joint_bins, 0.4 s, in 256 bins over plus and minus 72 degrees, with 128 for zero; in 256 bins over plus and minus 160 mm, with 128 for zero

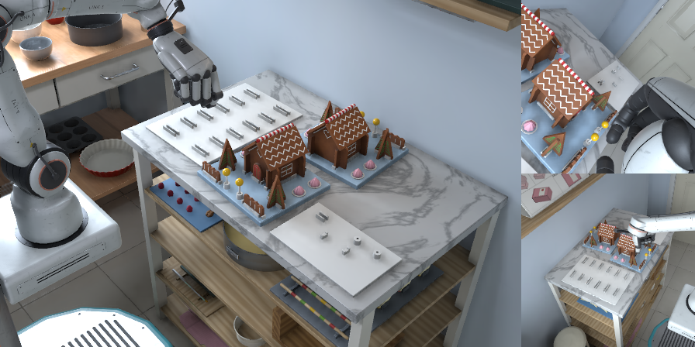R joints -10 -13 119 -65 91 71, 465 -61 215, 0 0 -100, 22 -98 0, 9, tips 25 45 154, 25 88 157, 9 61 105, -14 57 94, -30 55 85. Torso joints 466. Base. Camera -324 -1167 1031, 54 59 -61, 74 -67 1

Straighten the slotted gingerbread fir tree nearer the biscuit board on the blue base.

done
